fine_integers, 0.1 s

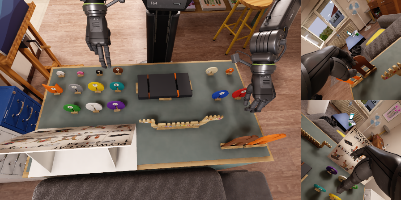R 553 -211 304, 0 0 -100, 100 9 0, 81, tips 13 -11 103, 20 89 104, 5 90 105, -8 33 55, -18 33 50. L 686 264 218, 20 1 -98, -98 -6 -20, 9, tips 13 -30 103, 20 -51 105, 5 -51 105, -9 -34 55, -18 -33 50. Base. Camera 931 -64 710, -46 0 -89, -3 100 1
55267,-21053,30382,-21213,-23170,49,8060,1265,-1060,10322,1988,8890,10432,525,8961,10529,-846,3332,5539,-1790,3257,5021,68632,26363,21821,-21743,20520,-2035,852,1293,-2963,10338,1981,-5059,10472,523,-5092,10469,-851,-3411,5525,-1797,-3334,5003,0,0,0

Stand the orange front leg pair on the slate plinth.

55276,-21065,30375,-21218,-23174,58,8060,1252,-1034,10329,1994,8894,10430,480,8961,10528,-856,3371,5547,-1727,3254,5060,71825,31832,20754,-21586,20022,-2521,1470,1233,-2551,10443,2034,-5285,10554,523,-5318,10550,-854,-3421,5519,-1771,-3341,5015,-17,11,3
